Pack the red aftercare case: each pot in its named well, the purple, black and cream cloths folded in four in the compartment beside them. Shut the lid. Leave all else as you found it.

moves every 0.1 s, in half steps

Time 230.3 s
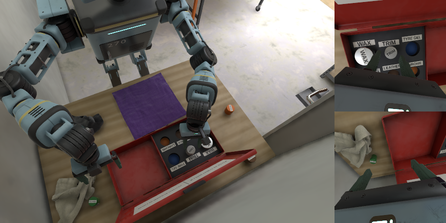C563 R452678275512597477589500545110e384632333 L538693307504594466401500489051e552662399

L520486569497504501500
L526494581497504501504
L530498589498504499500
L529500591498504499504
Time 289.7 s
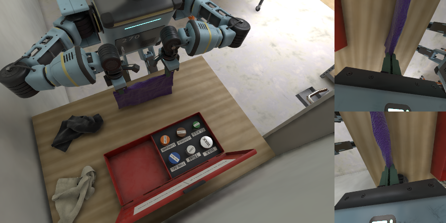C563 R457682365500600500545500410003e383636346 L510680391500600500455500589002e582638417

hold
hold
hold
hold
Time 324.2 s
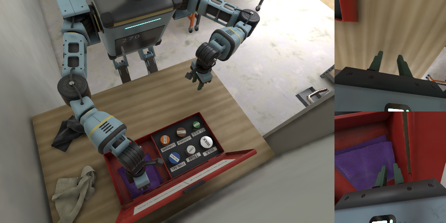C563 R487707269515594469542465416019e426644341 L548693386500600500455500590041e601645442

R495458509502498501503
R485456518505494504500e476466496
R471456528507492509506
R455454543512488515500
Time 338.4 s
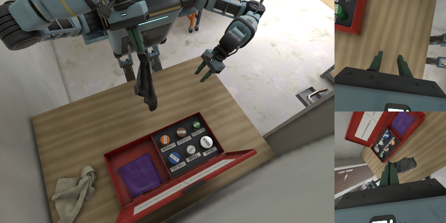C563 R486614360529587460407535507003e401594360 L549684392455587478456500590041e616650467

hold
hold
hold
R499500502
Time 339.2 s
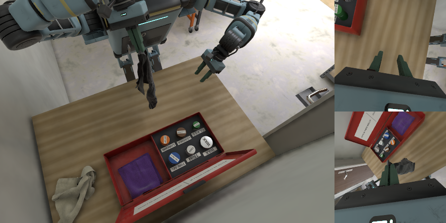C563 R486614360529587460407535507003e401594360 L549684392455587478456500590041e616650467

hold
hold
hold
hold
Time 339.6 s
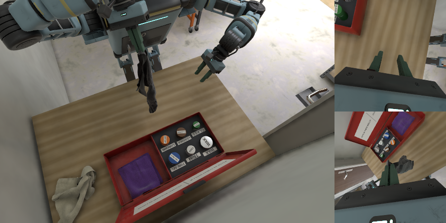C563 R486614360529587460407535507003e401594360 L549684392455587478456500590041e616650467

hold
hold
hold
hold
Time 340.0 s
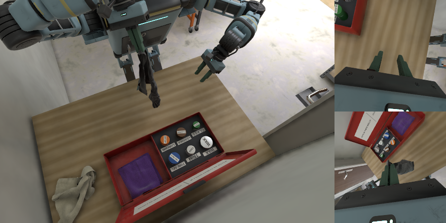C563 R486614360529587460407535507003e401594360 L549684392455587478456500590041e616650467

hold
hold
hold
hold
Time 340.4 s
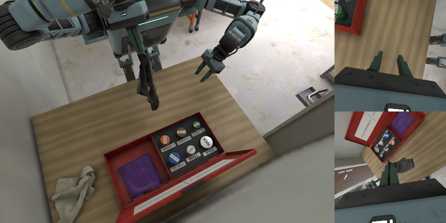C563 R486614360529587460407535507003e401594360 L549684392455587478456500590041e616650467

hold
hold
hold
hold
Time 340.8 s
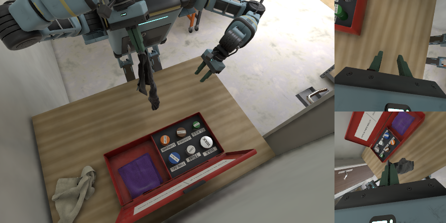C563 R486614360529587460407535507003e401594360 L549684392455587478456500590041e616650467

hold
hold
hold
hold
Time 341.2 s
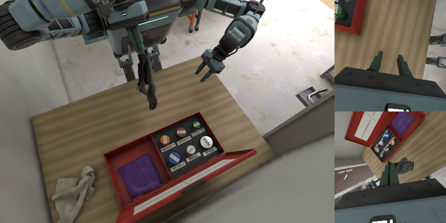C563 R486614360529587460407535507003e401594360 L549684392455587478456500590041e616650467

hold
hold
hold
hold
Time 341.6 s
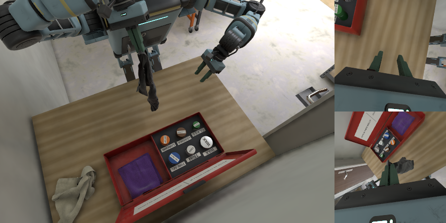C563 R486614360529587460407535507003e401594360 L549684392455587478456500590041e616650467

hold
hold
hold
hold
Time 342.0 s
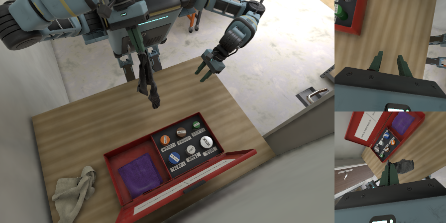C563 R486614360529587460407535507003e401594360 L549684392455587478456500590041e616650467

hold
hold
hold
hold
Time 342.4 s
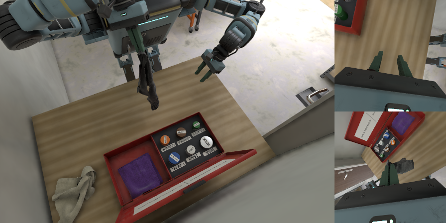C563 R486614360529587460407535507003e401594360 L549684392455587478456500590041e616650467

hold
hold
hold
hold
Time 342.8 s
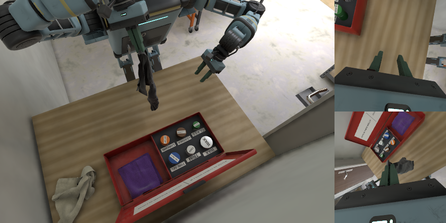C563 R486614360529587460407535507003e401594360 L549684392455587478456500590041e616650467

hold
hold
hold
hold
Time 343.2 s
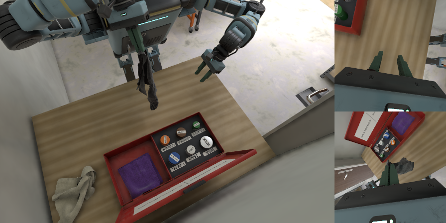C563 R486614360529587460407535507003e401594360 L549684392455587478456500590041e616650467

hold
hold
hold
hold
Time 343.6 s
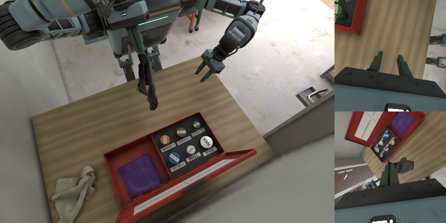C563 R486614360529587460407535507003e401594360 L549684392455587478456500590041e616650467

hold
hold
hold
hold
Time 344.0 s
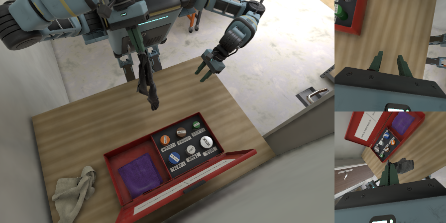C563 R486614360529587460407535507003e401594360 L549684392455587478456500590041e616650467

hold
hold
hold
hold
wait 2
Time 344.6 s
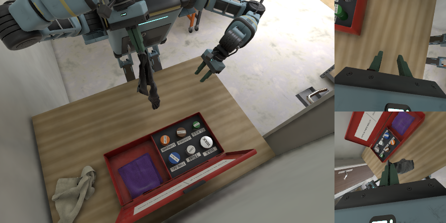C563 R486614360529587460407535507003e401594360 L549684392455587478456500590041e616650467

hold
hold
hold
hold
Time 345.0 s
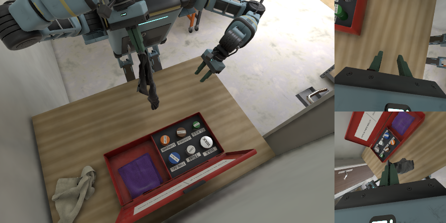C563 R486614360529587460407535507003e401594360 L549684392455587478456500590041e616650467

hold
hold
hold
hold
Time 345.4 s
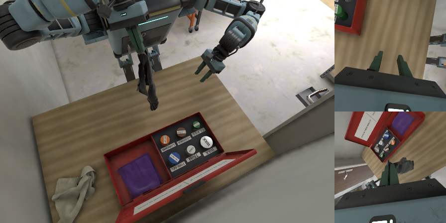C563 R486614360529587460407535507003e401594360 L549684392455587478456500590041e616650467

hold
hold
hold
hold
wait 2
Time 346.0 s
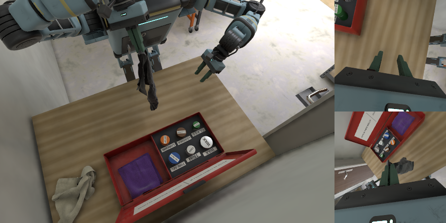C563 R486614360529587460407535507003e401594360 L549684392455587478456500590041e616650467

L494492498499500504500
L489482494495500507504
L484468490494500511500
L478458486492500516509
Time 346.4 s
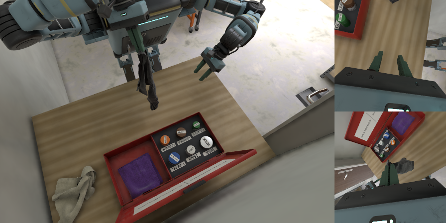C563 R486614360529587460407535507003e401594360 L547679390450583475456500590041e616650467

L473446482488498521500
L467436480487498525514
L465432479487500525500
L468434478487500525515e498496489
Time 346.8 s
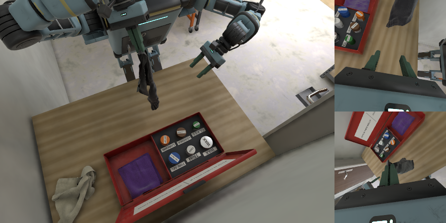C563 R486614360529587460407535507003e401594360 L539665386436570468455500589059e615650465

L471440481488500523500e499496491
L476450485489500519500
L482464490493500514500
L490476492495500509500
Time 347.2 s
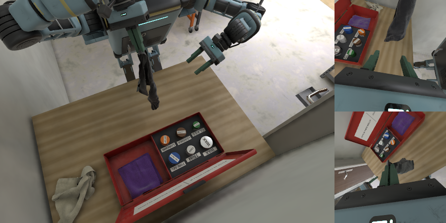C563 R486614360529587460407535507003e401594360 L535656383427558464455500589059e615650463

L495490496
L498498499499500502500
L500500500
hold
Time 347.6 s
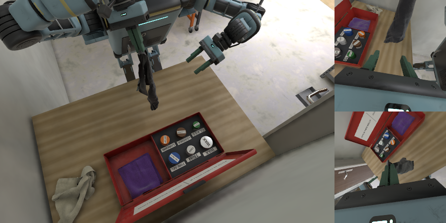C563 R486614360529587460407535507003e401594360 L534655383427557463455500589059e615650463

hold
hold
hold
R500500500500496500500
R500500500497492501500
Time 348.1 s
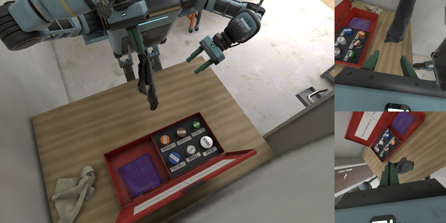C563 R486614360530587460406535505003e401594360 L534655383427557463455500589059e615650463

R500500500497484503500 L498502499
R500500500496478505500
R500500500494472504500 L498504499
R500500500494468506500 L498504499
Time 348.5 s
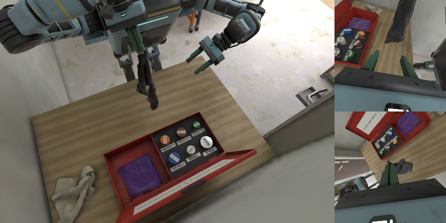C563 R486614360534586463406531487003e400596359 L534655383427557463455500589059e615650463

R500500500494468506500 L498504499
R500500500494468506500 L498502499
R500500500492468506500 L498502499
R500500500492468506500e494508498 L498504499
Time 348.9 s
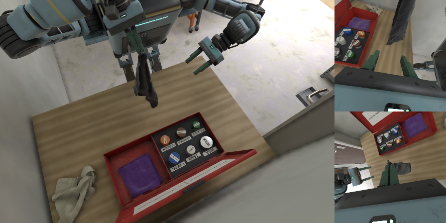C563 R486614360538586467411525462003e398599357 L534656382427557463455500589059e615650463

R500500500493466508500 L498504499
R500502500493466508500 L498504499
R500502500494468506500 L499504497
R499500502494468506500 L499502497
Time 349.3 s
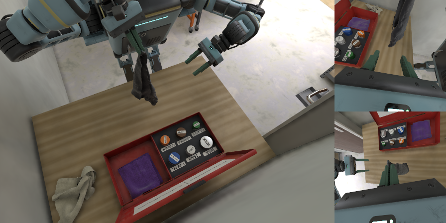C563 R486614360541587473422518440003e397602356 L533657382427557463455500589059e615651462

R499500502494468506500 L498502499
R499502502494468506500 L498504499
R499500502494468506500 L498504499
R500500500493468508500 L498502499
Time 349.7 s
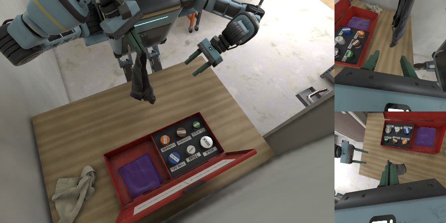C563 R485615361543588480439512422003e398604355 L533657382427557463455500589059e614651462

R500500500493468508500e501504498 L498502499
R499502502494468506500 L498504499
R497500501494466506500 L496504499
R497500501494466506500
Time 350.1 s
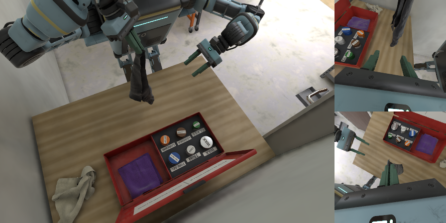C563 R485615361542590486460505408003e398606354 L532658382427557463455500589059e614652462

R499502502494468506500 L498502499
R499502502492468506500 L498504499
R500500500490468503500 L498504499
R500500500491468501500 L498504499
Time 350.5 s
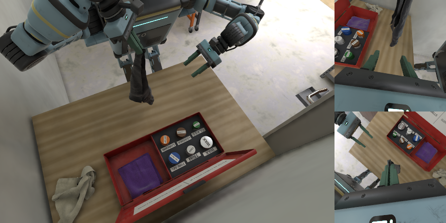C563 R485615361542590491484498401003e399608353 L532659382427557463455500589059e614652462

R500500500492466499500
R500502500492466499500 L499502497
R500502500492468499500 L499504497
R499500502492468499500e499506497 L498504499
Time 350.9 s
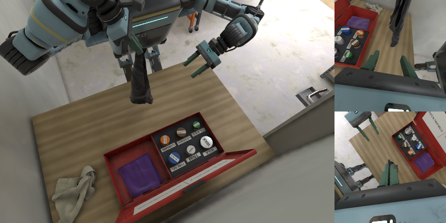C563 R485615361544590496506493400003e400611352 L532659381427557463455500589059e614652461

R499500502492468499500 L498504499
R499500502492468499500
R500502500492468499500 L498504499
R500500500492466499500 L498502499
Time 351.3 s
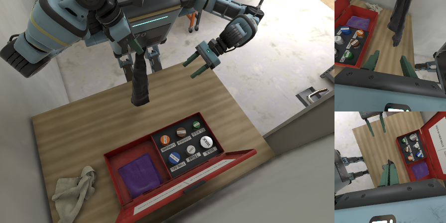C563 R485615362545589502533486407003e400613351 L531660381427557463455500589059e614652461

R499500502492466499500 L498504499
R499500502492468499500 L498504499
R500502500492468499500 L498502499
R500502500492468499500 L498502499
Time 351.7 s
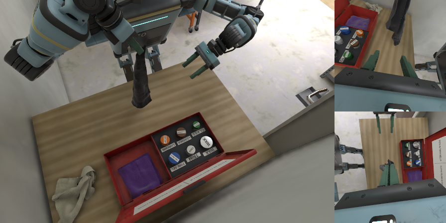C563 R485616362544589508555480419003e402615350 L531661381427557463455500589059e614653461

R499502502492468499500 L499504497
R499500502492468499500 L498504499
R499500502492466499500 L498502499
R497500501490466499500e507502498 L498502499
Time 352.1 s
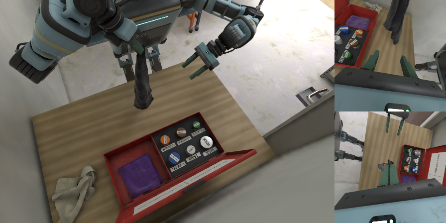C563 R485616362542590514574475437003e404617348 L530661381427557463455500589059e614653461

R498502499490468499500 L499504497
R500502500492468499500 L498504499
R499502502494470500500e502496501 L498502499
R499502502494474500500e494488504 L498502499
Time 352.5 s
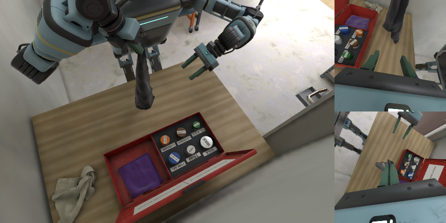C563 R485616362539590518586471458003e405617348 L530662380427557463455500589059e614654460

R498500499494482498500
R498500499496488499500
hold
hold
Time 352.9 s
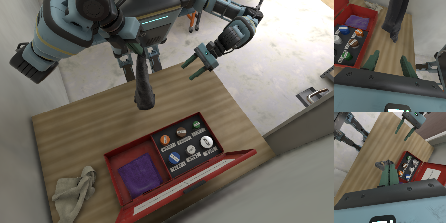C563 R484616362538591519589470465003e405616348 L530662380427557463455500589059e613654460

L500500500
hold
hold
hold
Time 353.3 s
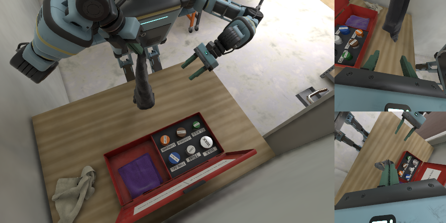C563 R484616362538591519589470465003e405616348 L530662380427557463455500589059e613654460

hold
hold
hold
hold
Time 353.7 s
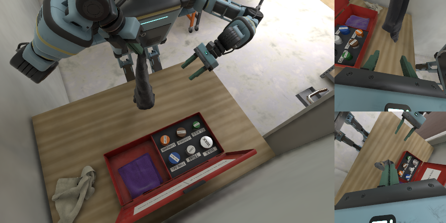C563 R484616362538591519589470465003e405616348 L530662380427557463455500589059e613654460

hold
hold
hold
hold
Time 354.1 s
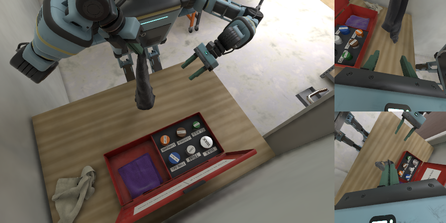C563 R484616362538591519589470465003e405616348 L530662380427557463455500589059e613654460

hold
hold
hold
hold
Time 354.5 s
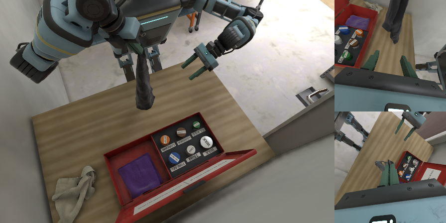C563 R484616362538591519589470465003e405616348 L530662380427557463455500589059e613654460

hold
hold
L498502499
L491502495497496501500
L482504491497490503496
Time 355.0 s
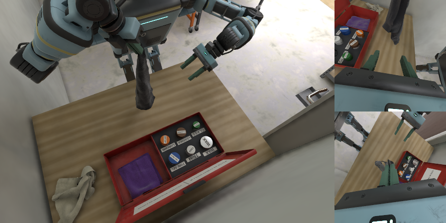C563 R484616362538591519589470465003e405616348 L529663380427557462454501589059e613654460

L471508487494482506500
L462510482493476508493e498502493
L459510479490472509500
L457508478490472509497
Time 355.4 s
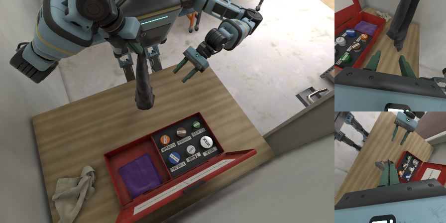C563 R484616362538591519589470465003e405616348 L520665376433549445438502578048e612655458

R500500500 L456510480490472509500
L456510480490472509496
L456510480490472509500
L457508478488472509497
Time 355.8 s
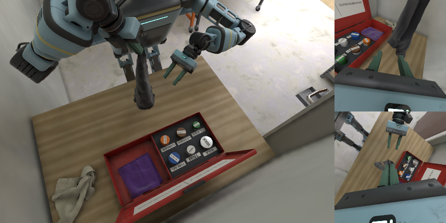C563 R484616362538591519589470465003e405616348 L510667372442540429423502564041e607665450

L461508480488472509500
L462508480490474509500e446568462
L471506486493480508500e454550469
L481504489494486506500e465536479
